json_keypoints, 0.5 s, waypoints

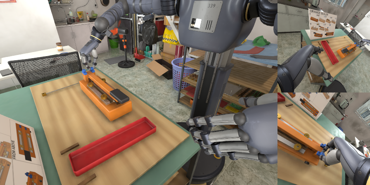R 506 -367 135, 0 0 -100, 100 -1 0, 0, tips 15 36 124, 16 58 125, 6 44 69, -10 40 61, -21 40 55. L 517 297 255, -36 -74 -57, -93 31 18, 96, tips 15 12 123, 21 -106 124, 4 -106 125, -13 -107 122, -28 -104 102. Base. Camera 766 371 441, -51 -67 -54, -78 63 -3
{"right": {"points": [506.2, -367.6, 254.6, 495.6, -367.3, 134.7, 515.7, -367.5, 134.6], "thumb": [15.3, 36.2, 123.6], "index": [15.8, 58.4, 125.2], "middle": [6.3, 44.0, 69.4], "ring": [-9.7, 40.4, 61.4], "little": [-20.8, 40.0, 55.5]}, "left": {"points": [560.3, 386.2, 322.7, 463.4, 315.1, 265.3, 571.6, 279.3, 244.0], "thumb": [15.0, 12.0, 123.1], "index": [21.1, -105.7, 124.2], "middle": [4.0, -106.2, 125.3], "ring": [-12.5, -106.9, 121.5], "little": [-28.1, -104.4, 102.2]}, "base": [0.0, 0.0, 0.000]}

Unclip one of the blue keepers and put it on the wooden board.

{"right": {"points": [505.1, -366.9, 293.4, 494.9, -366.7, 173.4, 514.9, -366.9, 173.4], "thumb": [19.2, 67.5, 107.8], "index": [23.0, 24.4, 106.3], "middle": [6.3, 44.1, 64.7], "ring": [-9.6, 41.2, 56.7], "little": [-21.1, 40.8, 52.3]}, "left": {"points": [559.4, 386.5, 323.2, 462.5, 315.4, 265.7, 570.8, 279.6, 244.5]}, "base": [0.0, 0.0, -0.001]}
